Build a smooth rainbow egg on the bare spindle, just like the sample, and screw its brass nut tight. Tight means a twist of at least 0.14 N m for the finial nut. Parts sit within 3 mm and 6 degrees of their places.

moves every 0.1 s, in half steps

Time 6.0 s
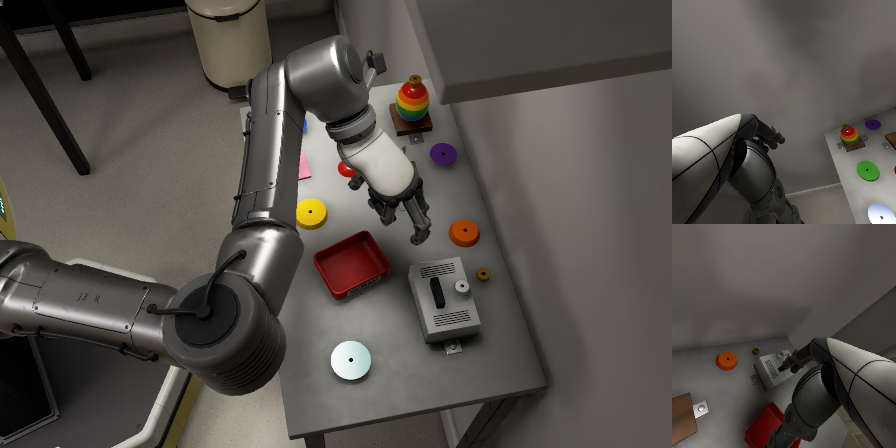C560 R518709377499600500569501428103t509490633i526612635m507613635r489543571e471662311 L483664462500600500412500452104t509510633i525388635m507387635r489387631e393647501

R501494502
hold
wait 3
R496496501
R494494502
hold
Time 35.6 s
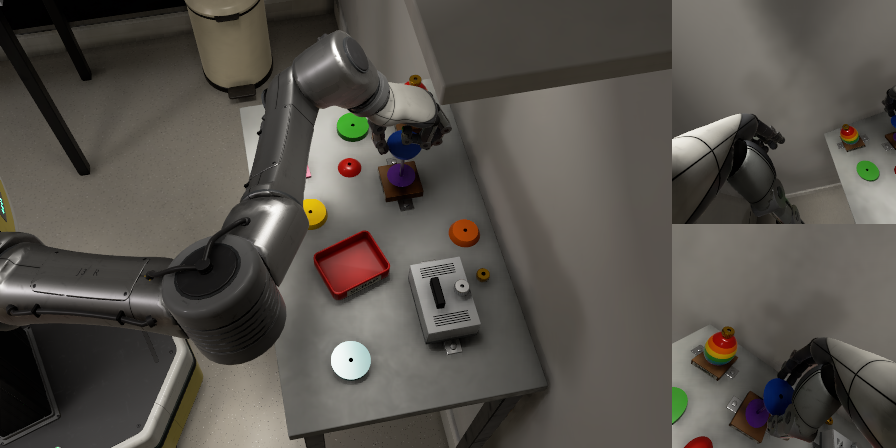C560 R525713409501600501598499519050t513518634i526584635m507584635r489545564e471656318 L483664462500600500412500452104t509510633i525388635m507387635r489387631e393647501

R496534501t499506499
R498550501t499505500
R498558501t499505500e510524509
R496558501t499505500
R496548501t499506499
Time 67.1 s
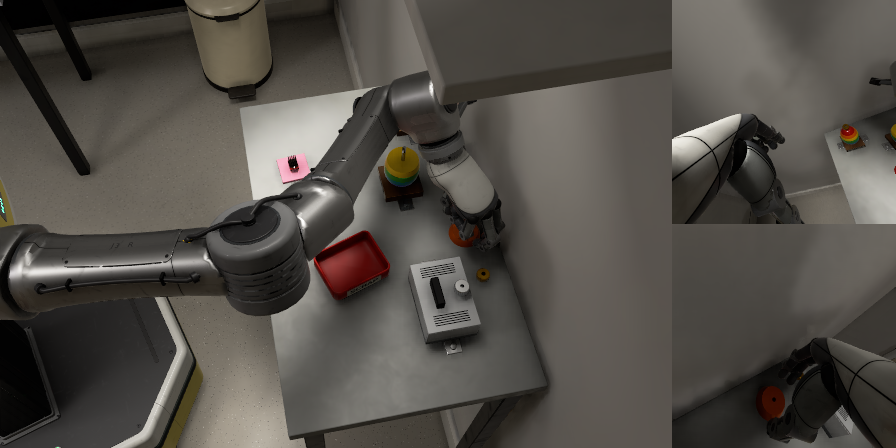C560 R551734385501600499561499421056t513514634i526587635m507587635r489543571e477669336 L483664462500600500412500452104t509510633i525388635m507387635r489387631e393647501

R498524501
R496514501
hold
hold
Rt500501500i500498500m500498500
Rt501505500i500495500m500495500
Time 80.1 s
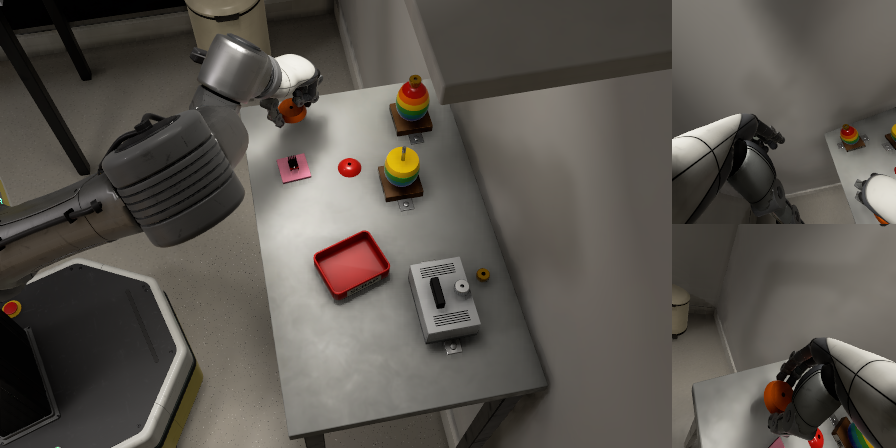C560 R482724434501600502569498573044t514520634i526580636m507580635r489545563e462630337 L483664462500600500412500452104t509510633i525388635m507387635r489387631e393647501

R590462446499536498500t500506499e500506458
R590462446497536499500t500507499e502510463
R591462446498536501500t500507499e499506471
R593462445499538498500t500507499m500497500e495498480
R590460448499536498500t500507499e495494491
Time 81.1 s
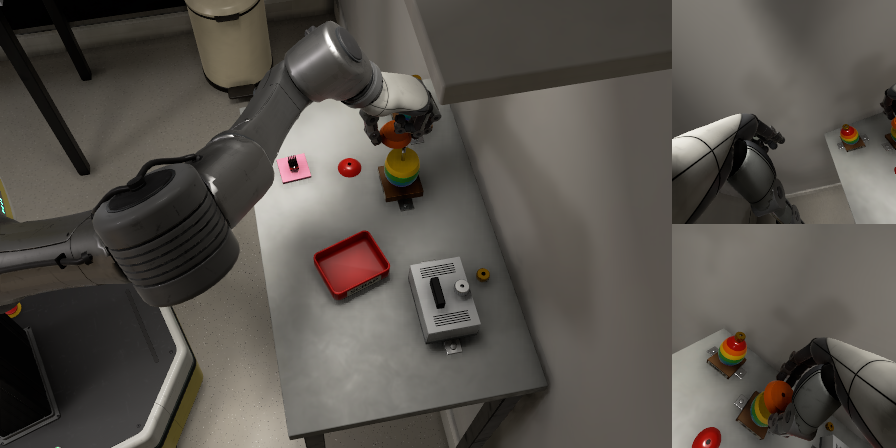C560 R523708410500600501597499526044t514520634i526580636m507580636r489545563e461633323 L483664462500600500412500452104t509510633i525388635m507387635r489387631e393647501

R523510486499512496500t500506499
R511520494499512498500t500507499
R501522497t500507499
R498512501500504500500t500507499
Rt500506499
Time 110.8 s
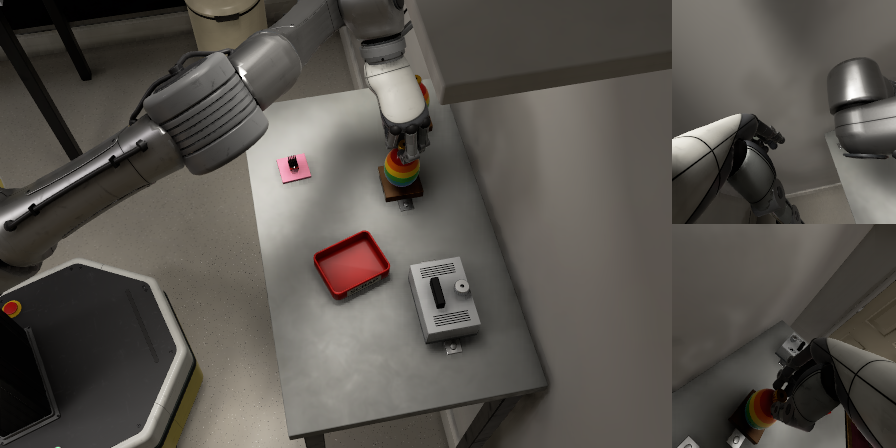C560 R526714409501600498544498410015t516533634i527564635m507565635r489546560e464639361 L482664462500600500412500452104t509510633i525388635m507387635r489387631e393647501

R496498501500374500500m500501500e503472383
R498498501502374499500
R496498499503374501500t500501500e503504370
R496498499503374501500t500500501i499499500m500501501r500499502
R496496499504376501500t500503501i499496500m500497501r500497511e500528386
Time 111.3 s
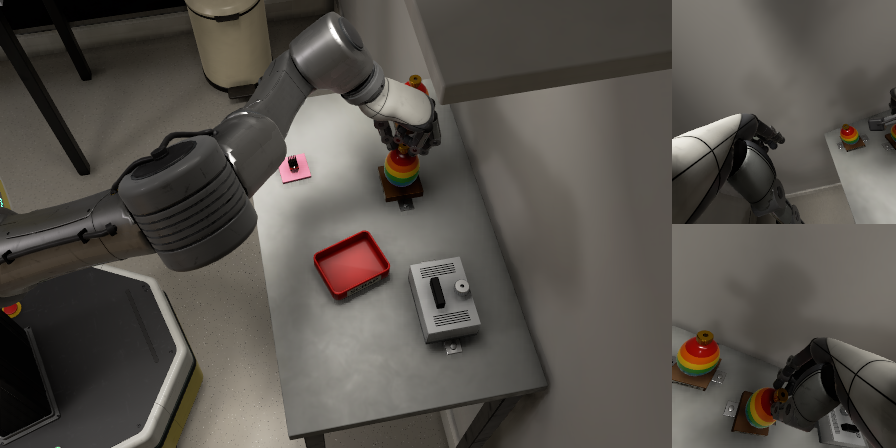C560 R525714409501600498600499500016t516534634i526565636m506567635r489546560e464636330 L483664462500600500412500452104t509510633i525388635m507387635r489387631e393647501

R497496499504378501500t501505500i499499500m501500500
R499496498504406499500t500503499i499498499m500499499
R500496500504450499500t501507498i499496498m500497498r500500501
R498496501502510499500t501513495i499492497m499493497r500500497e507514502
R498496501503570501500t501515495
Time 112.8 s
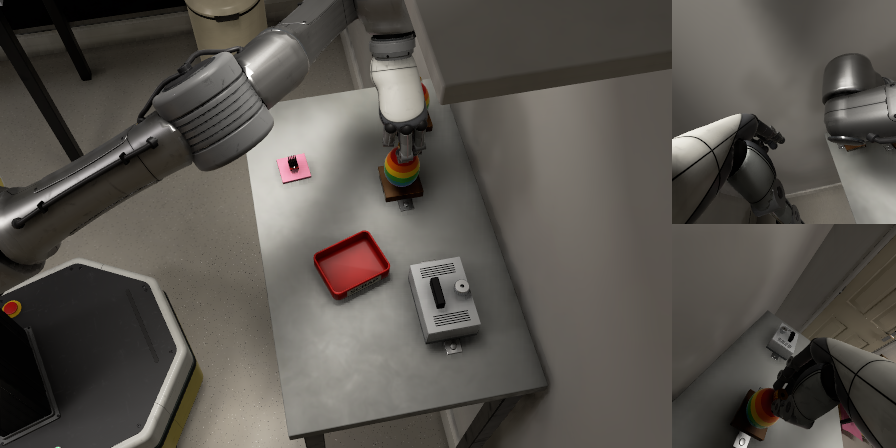C560 R526714409500600500508500400011t516537634i526563635m507564635r489545561e465645369 L483665463500600500412500452104t509510633i525388635m507387635r489387631e393647501

R495496497498488501500i500500499m500500499
R495496497497428499500t500499500m500501500r500499501e497464454
R496496499499390498500i500501500
R496496499500378500500t500500499i500501500m500502500
R497498499501374502500m500501500e503474383
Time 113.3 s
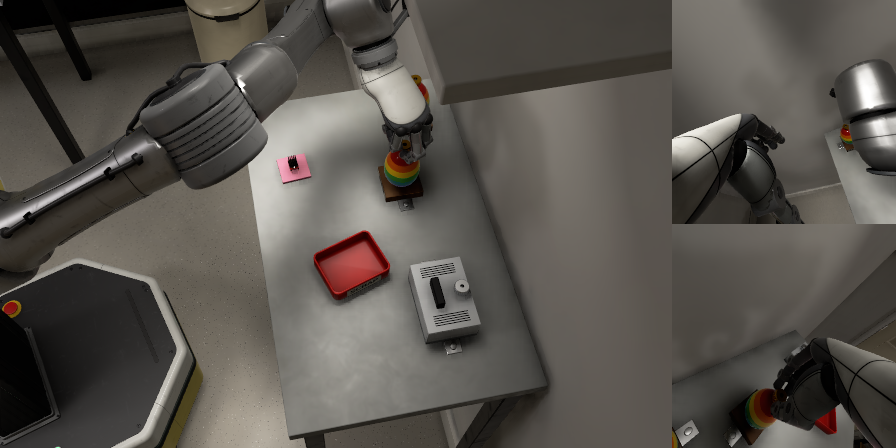C560 R525714409501600498561498421015t516534634i526565635m507566635r489544563e465638355 L482664462500600500412500452104t509510633i525388635m507387635r489387631e393647501

R497500499503374501500t500499500
R496500499503374501500e501504371
R496498499502374499500
R496498499504374499500t500502501i500498501m500498501r500499509e500528386
R497498499504378501500t501505500i500497500m500501500
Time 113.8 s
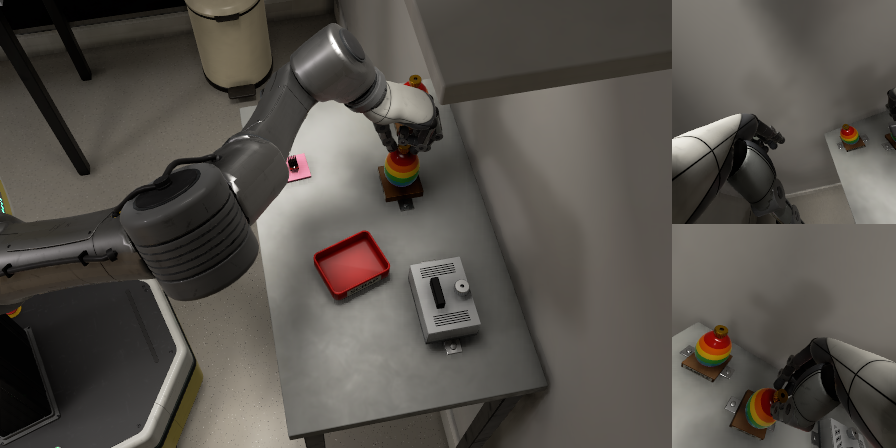C560 R525714409501600499598499519016t516533634i526565635m507567635r489544565e465639324 L483664462500600500412500452104t509510633i525388635m507387635r489387631e393647501

R497496499504400501500t501505500i500496500m500501500
R498496501504444499500t500504499i499498499m500498499
R499496503502504499500t501510497i498496498m500494498r500501498e506514498
R500498500501566502500t502516494i498494497m500491497r500500497e513508532
R500498500500606500500t502518494r500500497
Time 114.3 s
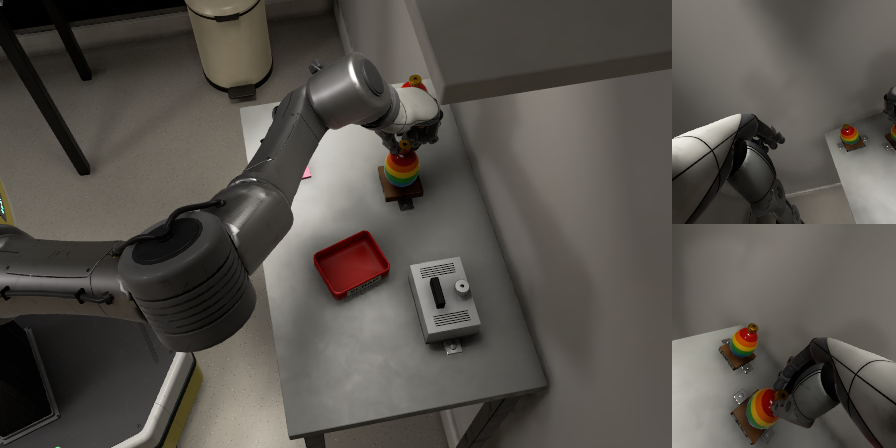C560 R525714409500600500590500543011t516537634i525563635m507566635r489544570e465642318 L483664462500600500412500452104t509510633i525388635m507387635r489387631e393647501

R500498500499622498500t501517494i499493498r500500497e512482599
R500496500499624498500t501516494m499492497r500500497
R499496498499626498500t501516494r500500497e504488636
R497496499497626499500t501517494r500500497
R497496497496624501500t501517494i499495498r500501497e496512645
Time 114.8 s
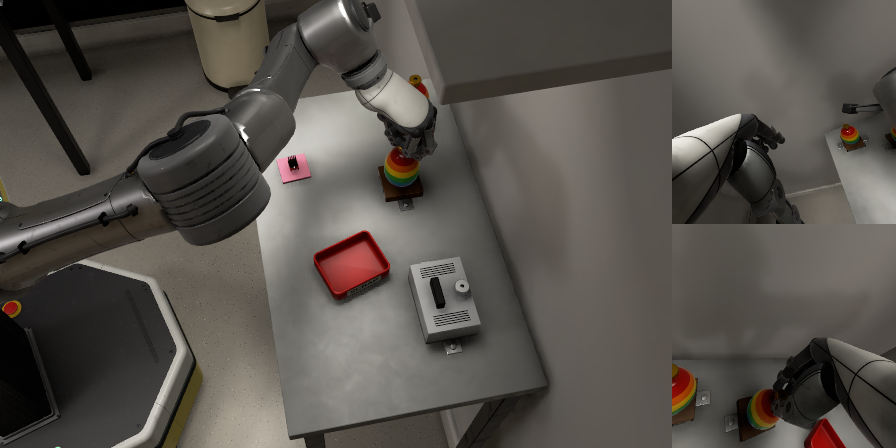C560 R526714409501600501580499440010t516537634i526562635m506565635r489544565e467639345 L483665463500600500412500452104t509510633i525388635m507387635r489387631e393647501

R497498497496624501500t501517494r500501497
R495496497496624501500t501516494r500501497e494548633
R495496497498602501500t500509497i499497499m500496498r500500499e493550610
R493496498498556501500t500501500i500499500m500499500r500499502
Rt500499500i499500500m500501500
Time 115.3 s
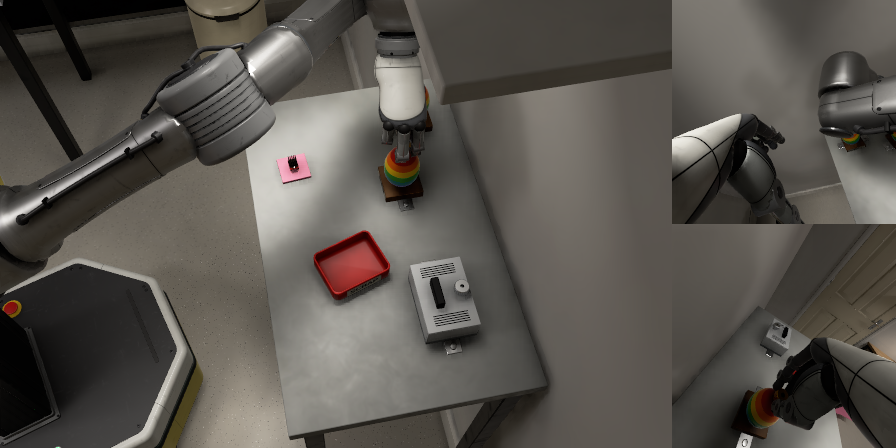C560 R526714409500600499501499400011t516536634i526563635m506565635r489544562e465646371 L483665463500600500412500452104t509510633i525388635m507387635r489387631e393647501

Rt500499500i499500500
Ri499500500m500502500
Rt500500499i500500499
Ri500499499
Rt500501500
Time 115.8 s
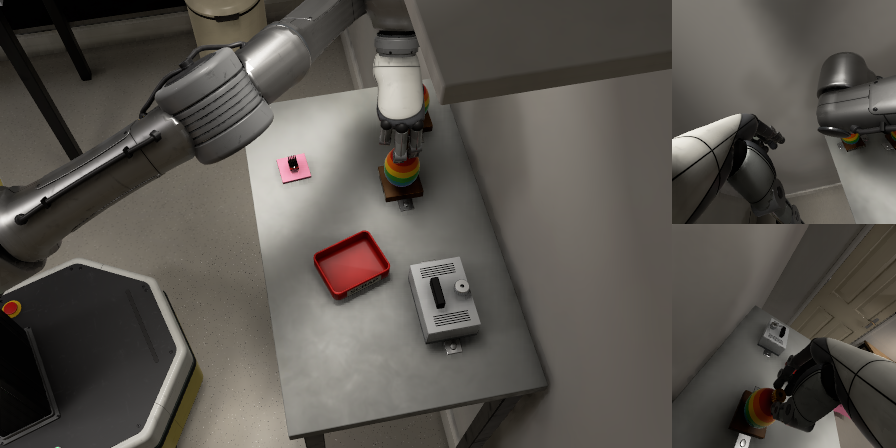C560 R525714409500600499501499400016t516534634i526566635m506567635r489544564e465647371 L483664462500600500412500452104t509510633i525388635m507387635r489387631e393647501

R497498499499494498500
R499498498499456498500i500498499
R499498498500410500500e500458430
R497498497500382500500i499498499
R494496496502374499500e501460386
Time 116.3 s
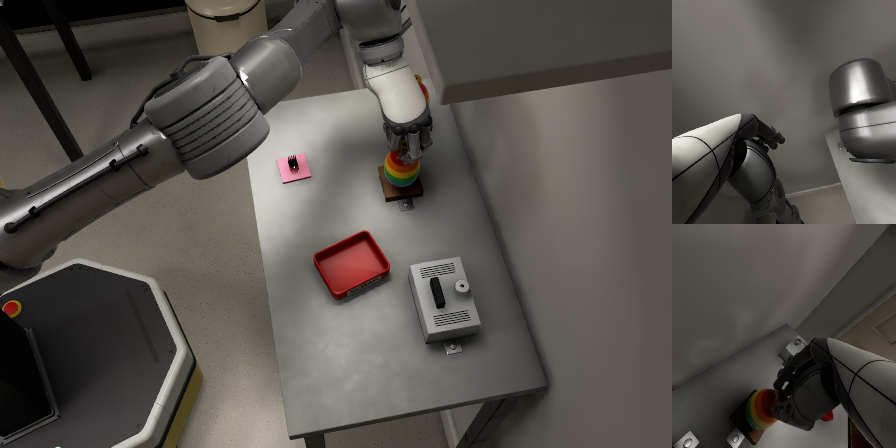C560 R526714409501600498550498414015t516534634i526564634m506567635r489544564e465639359 L483664463500600500412500452104t509510633i525388635m507387635r489387631e393647501

R495498497503374501500
R496498499503374501500i500499500e503494372
R497500499502374499500
R496498499502374499500i500503501m501500500r500500507e499522378
R497500497503376501500t500500501i500504501m501496500
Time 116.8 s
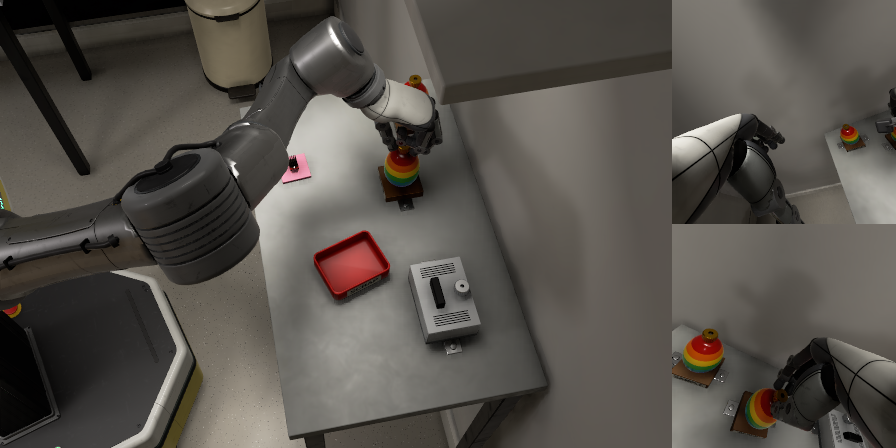C560 R525714409501600499600499506015t516534634i526565635m506567635r489544566e465637328 L483664462500600500412500452104t509510633i525388635m507387635r489387631e393647501

R497498499504382501500t500499500
R499496498504418499500t500501500i500501500m500501500e499520452
R498496501504466499500t501509497i499496499m500498498r500500499
R497496503503530501500t501515495i499493498m500496497r500500497e510512509
R496498501503586501500t502518494i499492498m500493497
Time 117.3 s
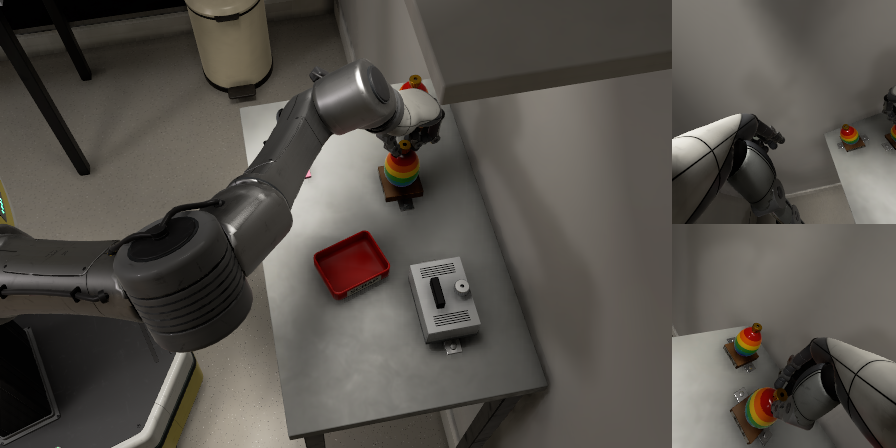C560 R525714408501600500585499553013t516536634i525566635m507565634r489544570e465642316 L483664462500600500412500452104t509510633i525388635m507387635r489387631e393647501

R499496503502618499500t501516495r500500497
R499496503499626498500t501515495m499494498r500500497e511482613
R499496503497626499500t501516495r500500497
R499496503496626499500t501516495r500500497e503494640
R500496500496626499500t501516495r500501497
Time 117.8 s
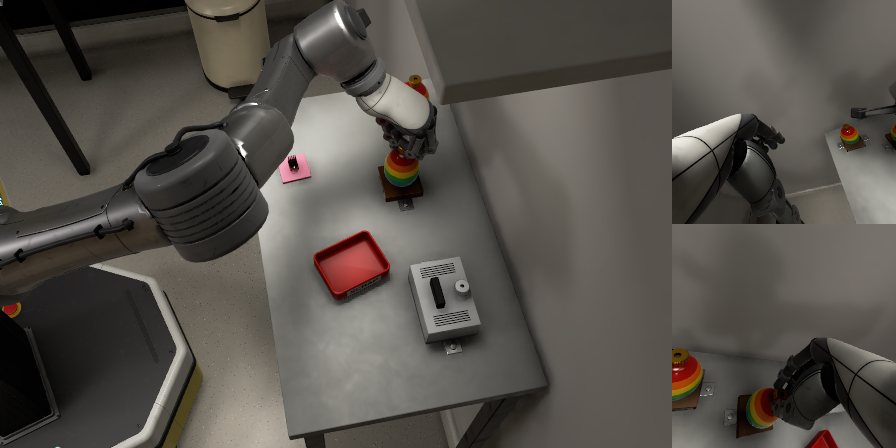C560 R525714409500600501587500451011t516536634i526564635m506563634r489544565e467639341 L482664463500600500412500452104t509510633i525388635m507387635r489387631e393647501

R499496498496626499500t501516495r500501497e494516645
R499496498496626499500t501517495m500496499r500501497
R497496499496622499500t501514496i499496499m500497499e492552632
R497496499497586499500t500506498i500499499m500498499r500500501
R497496497497536499500t500499500i500500499m500500499
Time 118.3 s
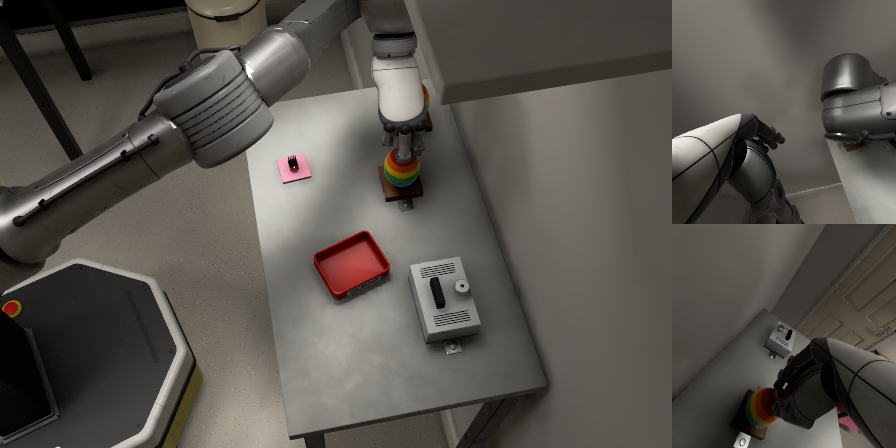C560 R526714409500600499506499400011t516536634i526564635m506564634r489545561e465646370 L483665463500600500412500452104t509510633i525388635m507387635r489387631e393647501

R496496495497470499500i500500499e498488488
R499496496498416501500t500499500i500501500m500500499
R497496497500384500500e498450408
R497498499502376499500
R496498499502374499500i500499500
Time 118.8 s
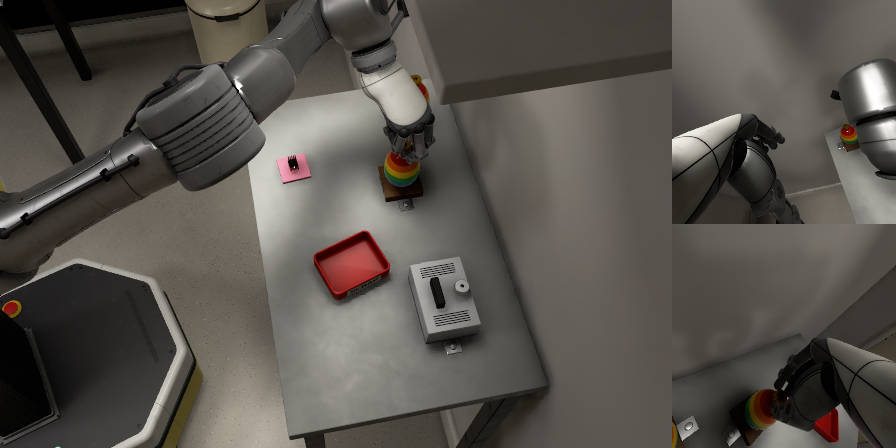C560 R526714409501600499567498425015t516533634i526565634m506564633r489545563e465637354 L482664462500600500412500452104t509510633i525388635m507387635r489387631e393647501

R497500499502374499500i500499500e504494374
R497498499503374501500t500502499
R496498499503376501500t500501500i500503501m501503502r500498508
R496498499503378501500i500499501m501499502e499528391
R497498499504380499500t500499500m500503501r500499507
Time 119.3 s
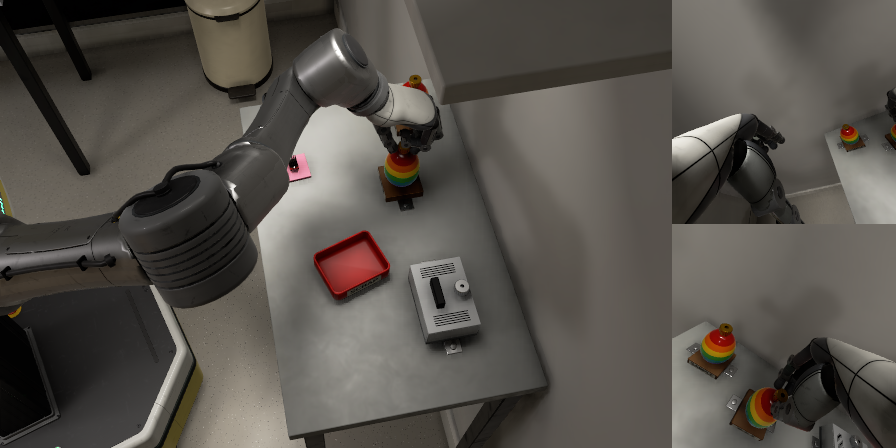C560 R525714409500600499597500525016t516534634i526566635m507567635r489543569e465639323 L483664462500600500412500452104t509510633i525388635m507387635r489387631e393647501

R497496499504412499500i500496500
Rt500504499i499499499m500498499
R498496501503524501500t501511497i499496498m500493498r500501498e509514508
R498498501503582501500t501516496i498494498m500491498r500500497
R498498501502614499500t501512497i499495498m500494498r500500497
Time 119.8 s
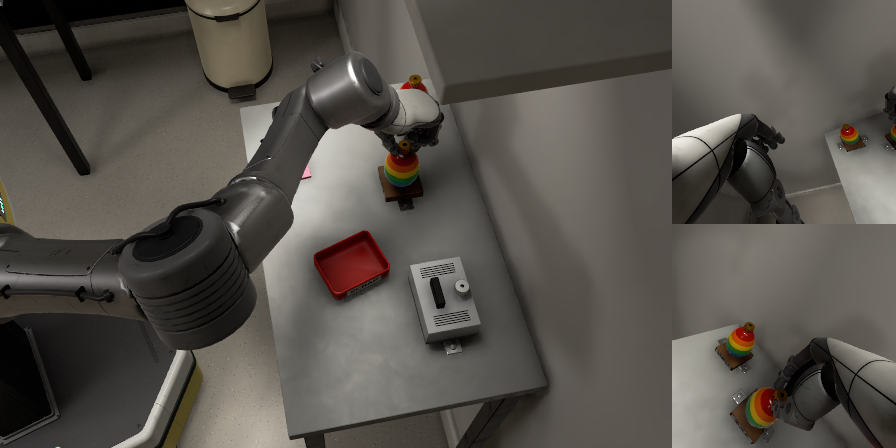C560 R525714408500600501592500538011t516536633i526564635m507564634r489544570e465642318 L483664462500600500412500452104t509510633i525388635m507387635r489387631e393647501

R499496503499624498500t501512496i499494498r500500497e511480613
R499498503497626499500t501514496i499493498m499494498r500500497
R498496501497628499500t501515495r500500497e504492642
R500496500496626499500t501516495r500500497
R499498498496626499500t501516495i499493498r500501497e497518647
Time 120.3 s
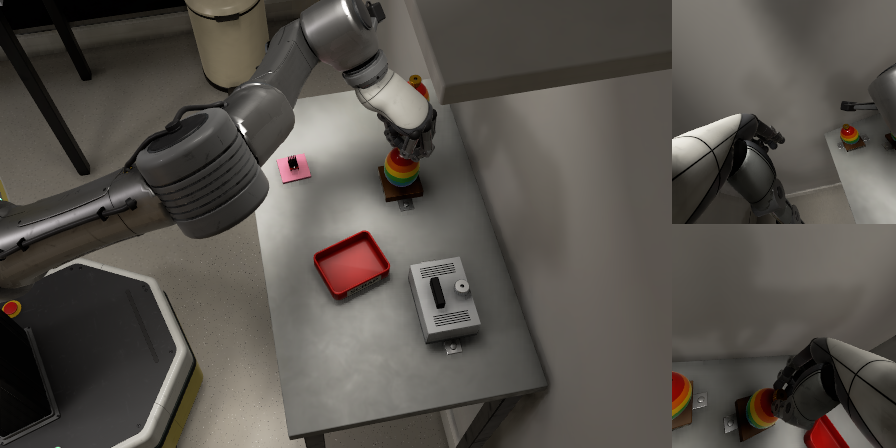C560 R526714409501600501576500435011t516536634i526563635m506563635r489544565e466639347 L483664463500600500412500452104t509510633i525388635m507387635r489387631e393647501

R497498499496626499500t501517495i499494498r500501497
R497496499496624499500t501515495i499495498e492552633
R497498499498590501500t500507498i499498499m500498499r500499500
R497498499498542501500t500499500i499500500m500500499r500499502
R496496495498478501500i499500500m500500499e497492497
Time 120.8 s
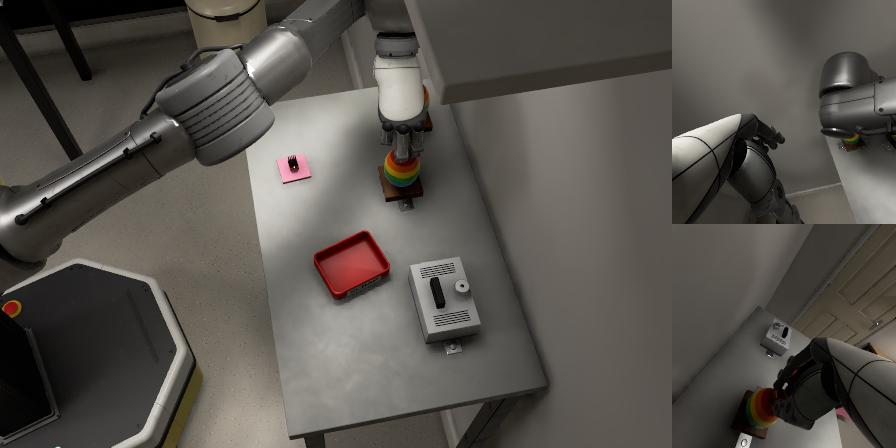C560 R526714409500600499503499400012t516535634i526564635m506564635r489544563e465646370 L483665463500600500412500452104t509510633i525388635m507387635r489387631e393647501

R497496497497420499500t500499500i500501500
R497496497499386498500t500499500m500501501
R497498499502376499500e501458390
R497498499503376501500m500501500
R497500499502374499500
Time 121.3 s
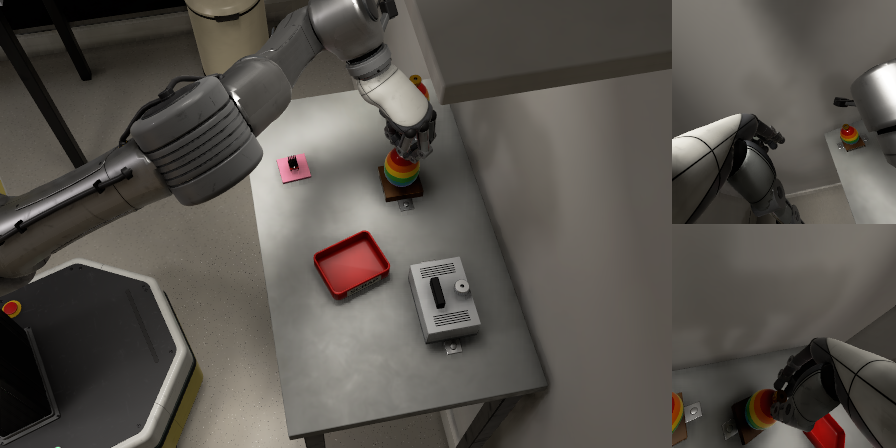C560 R526714409501600499580499440016t516533634i526565635m506565635r489544564e465636348 L482664462500600500412500452104t509510633i525388635m507387635r489387631e393647501

R496498499502374499500e503508370
R496498499503374501500t500501500i500501501m501501501r500500505
R496496499503376501500t501505500i500497500m501497500r500500507e497526391
R497498499504380501500i500501500m501501500
R499496498504410499500t501505500i500501500
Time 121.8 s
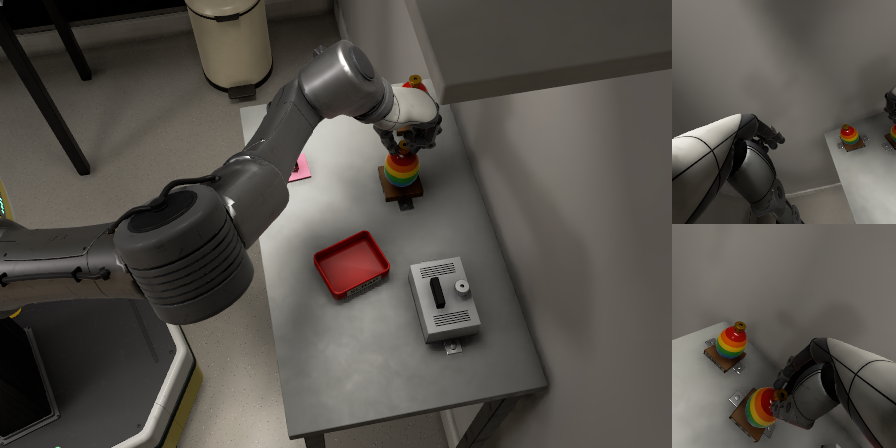C560 R525714409501600499590500543013t516535634i526565636m507565635r489543570e464639319 L483664462500600500412500452104t509510633i525388635m507387635r489387631e393647501

R500496500504454499500t500504499i499497499m500497499
R499498503502518499500t501510497i499493498m500493498r500500498e510514503
R499498503503576501500t501516494i499490497m499490497r500500497
R498498501502612499500t501515495i499492498m499493497r500500497
R499496503499624498500t501517494m499493497r500500497e511482608
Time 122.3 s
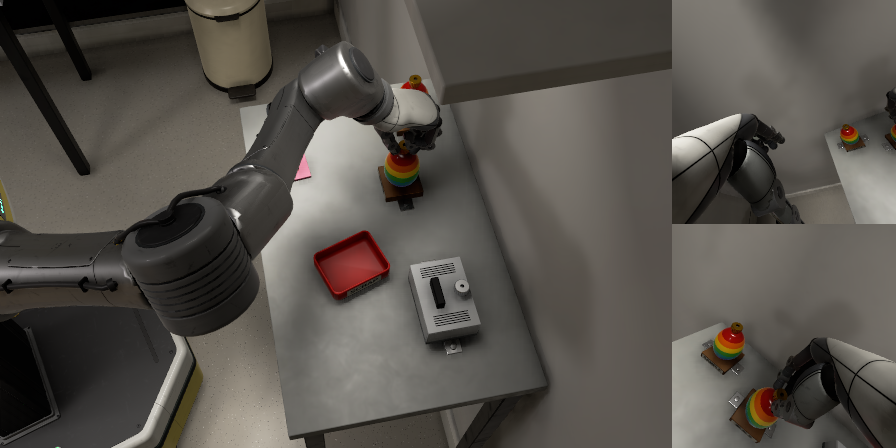C560 R525714408500600501598500520010t516536634i526564635m506563635r489544568e466641322 L483664462500600500412500452104t509510633i525388635m507387635r489387631e393647501

R499496503499626498500t501517494r500500497
R498496501497626499500t501517494i498493497r500500497e503490640
R500496500497626499500t501517494r500501497
R500496500496628499500t501517494m500495498r500501497e495518647
R499496498496626501500t501517494r500501497e493534642
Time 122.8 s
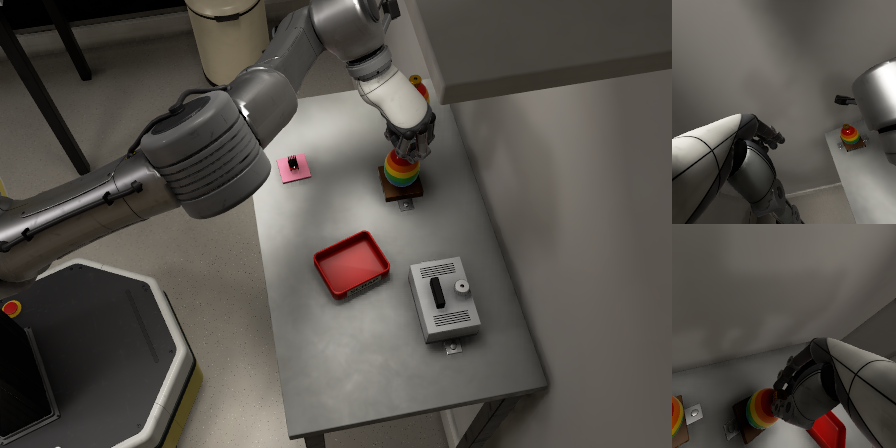C560 R526714409501600500562500422010t516536634i525563635m506562634r489544564e466639353 L483664463500600500412500452104t509510633i525388635m507387635r489387631e393647501

R497496499496626501500t501517494i499494498
R497496499497596499500t500508498i500497499m500498499r500500499
R495496497497548499500t500499500i500499500m500499500r500500502
Ri499500500m500500499
R497496497t500499500i499501500
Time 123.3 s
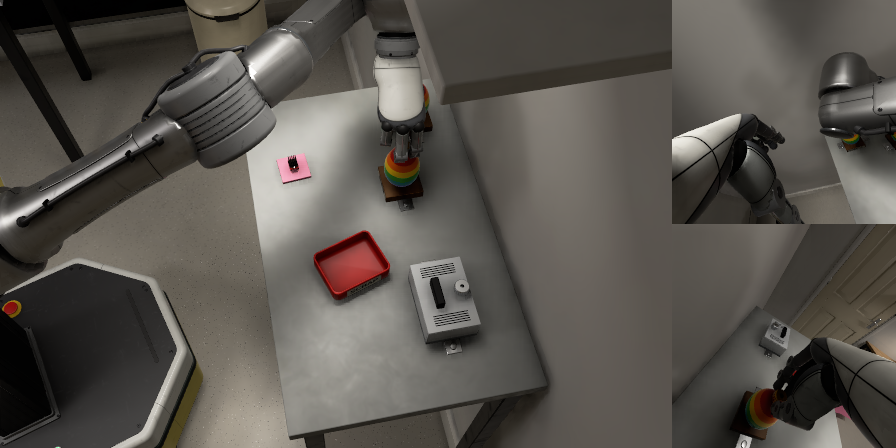C560 R526714408500600499502499400013t516534634i526564635m506563635r489545563e466647370 L483664462500600500412500452104t509510633i525388635m507387635r489387631e393647501

Rt500500499m500501500
Ri500501500m500502501
hold
R497498499500470500500m500501500
R497498499500424500500t500500501e498462446
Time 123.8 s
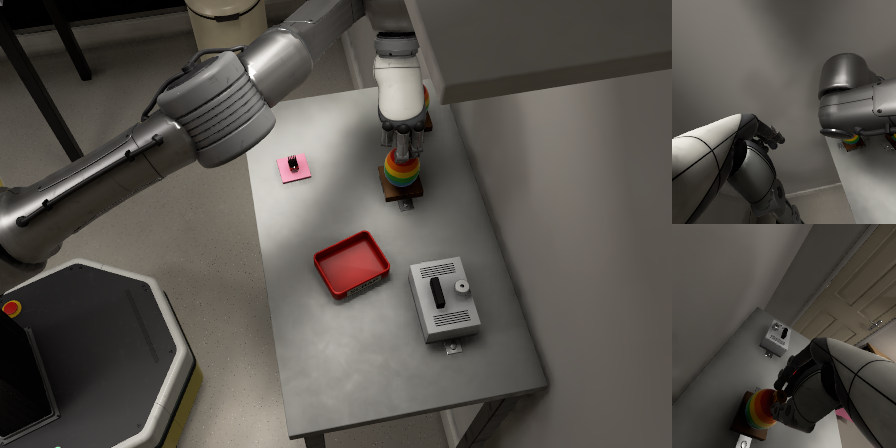C560 R526714409500600498509498400015t516533634i525565635m506565635r489545564e466646369 L483664463500600500412500452104t509510633i525388635m507387635r489387631e393647501

R497496497500390500500
R495496497502378499500
R497498499502374499500e502474381
R498500501503374501500
R496500501503374501500
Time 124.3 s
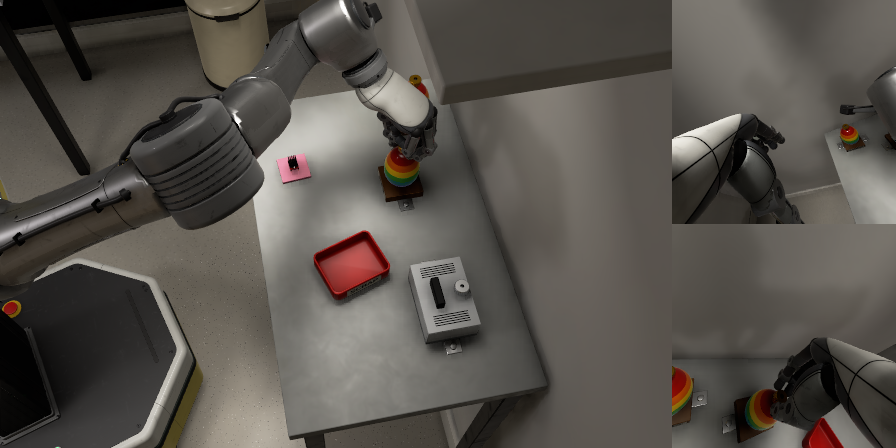C560 R526714409501600499590498457016t516533635i525565635m506565635r489545564e465636342 L482664462500600500412500452104t509510633i525388635m507387635r489387631e393647501

R496498499503376501500t500502499i500501500m501501500r500499502e500520375
R497498497502376499500t501505500i500497501r500499508
R496498499504378501500t501505499i500499500m501499500r500499507e495526409
R497498499504406501500t501511497i500496498m500496498r500500502
R500496500504452499500t501515495i499493497m499492497r500500497
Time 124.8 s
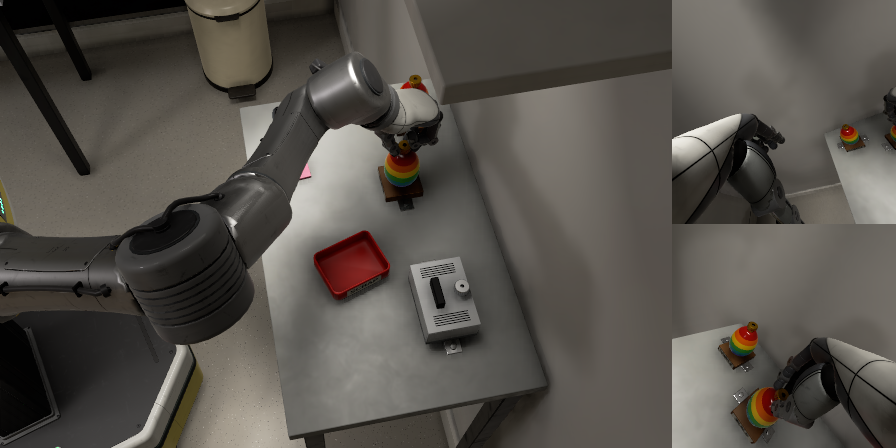C560 R525715409501600500584500555013t516536634i526565635m507566635r489544571e464641317 L483664462500600500412500452104t509510633i525388635m507387635r489387631e393647501

R500496500502512499500t501516494e510518499
R498496501503570501500t501516495m500492497r500500497
R500496500502610499500t501515495r500500497
R501496502499626498500t501515495i498493497r500500497
R501496502499626498500t501515495r500501497e509482626
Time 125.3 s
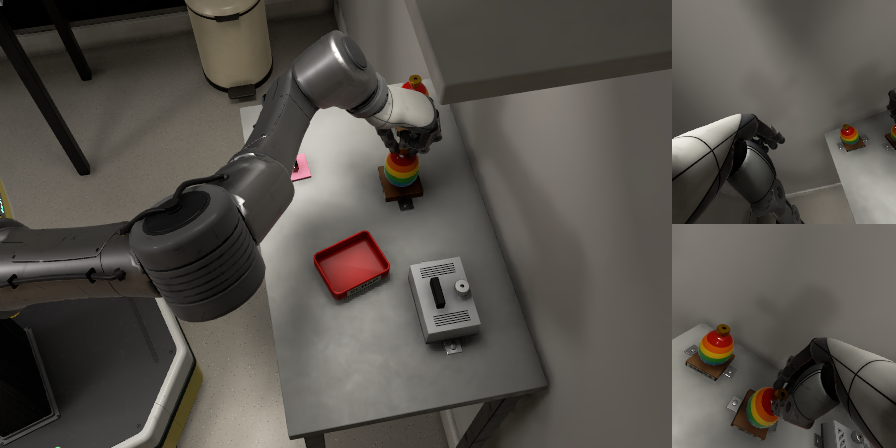C560 R525715409500600501600500500011t516537634i526564635m507564634r489544565e467641326 L483664462500600500412500452104t509510633i525388635m507387635r489387631e393647501

R500496500497626499500t501515495r500501497
R499494498497628499500t501516495i499494498r500501497
R497496499496628499500t501516495m499494498e496516645
R497496499496626499500t501517495r500501498e491526642
R497494499496626499500t501517495e490546639
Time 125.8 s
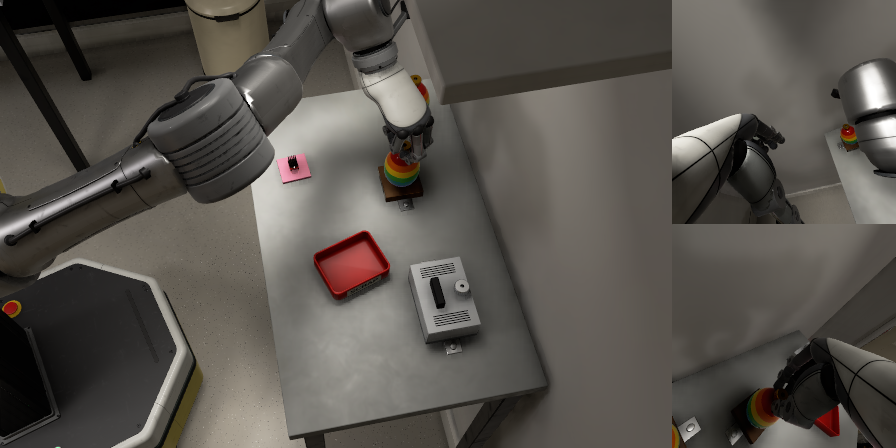C560 R526715409500600500545500411011t516536634i525563634m506564634r489545561e466642358 L483664463500600500412500452104t509510633i525388635m507387635r489387631e393647501

R495496497497600499500t500508498i499497500m500497499r500501500
R495496497498554501500t500499500i500499500m501500500r500499501e496534563
R497496497498490501500i500500499r500499501
R497496497499430498500i500500499m500501499
R497496497499390498500t500500499i500501499
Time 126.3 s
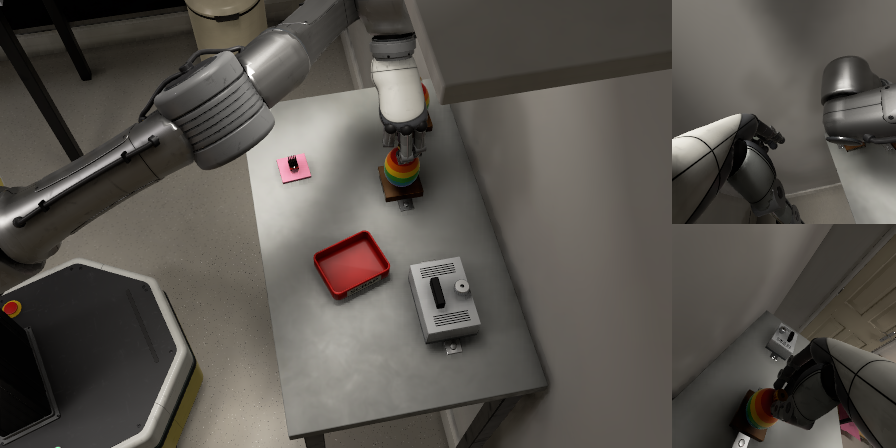C560 R526714409500600499523499403014t516534635i526564634m507565635r489545561e465643366 L483664462500600500412500452104t509510633i525388635m507387635r489387631e393647501

R497496499500376500500i500501500e500458394
R497498499500374500500
R497498499503376501500e501488377
R496498499503376501500t500501500i500499500
R496498499503374501500e501520373
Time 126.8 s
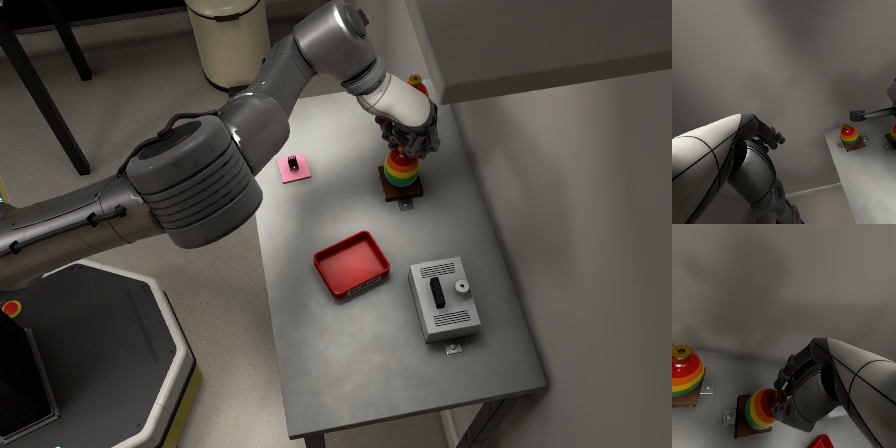C560 R526714409501600498597499475015t516534634i526565634m506565634r489545561e465637336 L483664462500600500412500452104t509510633i525388635m507387635r489387631e393647501

R496498499504374501500t500499500i500500501m500499501r500499510
R497498499504378501500t500502500i500501501m500501501e496528406
R497496499504402499500t501508498i499498499m500498499r500500506
R498494501504444499500t501515496i499495498m500495498r500501497
R499496503504504499500t501515495i499493497m500494497r500500497e509518495
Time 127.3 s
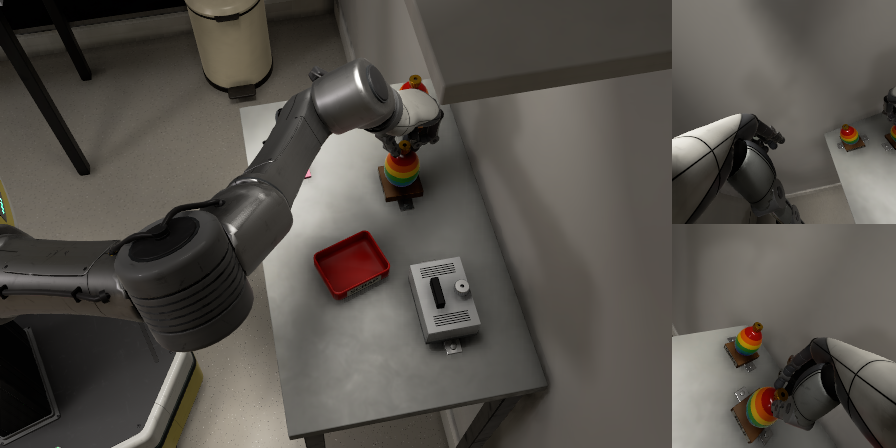C560 R525715408501600500580499559013t516536633i525565635m506566634r489544569e464641316 L483664462500600500412500452104t509510633i525388635m507387635r489387631e393647501

R499496503502566499500t501514495i499493498m500493497r500500497e514512529
R499496503502606499500t501515495r500500497
R499496503500624500500t501514495m500495498e513484601
R499496503499626498500t501514495r500501497
R501496502497626499500t501514495r500501497e504488638
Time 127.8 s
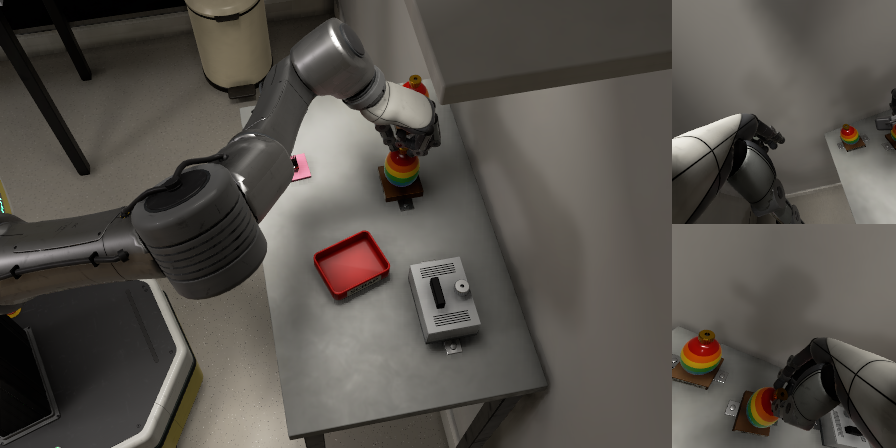C560 R525715409500600501598500480011t516537633i526564635m507564634r489544564e467640331 L483664462500600500412500452104t509510633i525388635m507387635r489387631e393647501

R500496500497626499500t501514495
R500496500496626499500t501515495r500501498e494510645
R499496498496628499500t501515496r500501498
R497494499496626499500t501516496i499496499m500496499e492544638
R497496499498604501500t500509497i499498499m500498499
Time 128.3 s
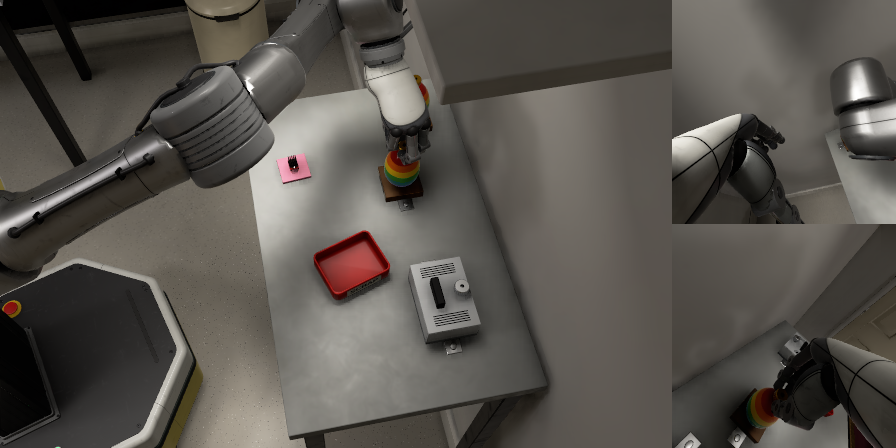C560 R526714409500600500527500404011t516536634i526564634m507564634r489546560e466643364 L483664463500600500412500452104t509510633i525388635m507387635r489387631e393647501

R496496499497558499500t500501500i500499500m500499500r500499501
R496496495497496499500t500498499i500500499m500499499e498504513
R496496495497434499500t500499500i500499500m500499499e497466461
R497496497500394500500
R497498499500378500500
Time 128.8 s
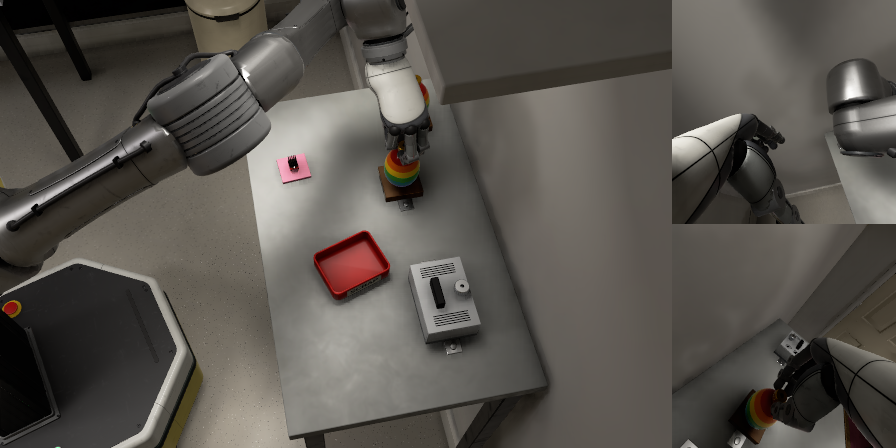C560 R526714409501600498541498409015t516534634i526565635m507565634r489545561e465640361 L482664463500600500412500452104t509510633i525388635m507387635r489387631e393647501

R497498499502376499500e501472386
R498498501502376499500t500502499i500499499
R496498499503374501500t501503499e501502373
R496498499503374501500
R496498499503376501500t500502500i499501501m500501501r500498510e499526384
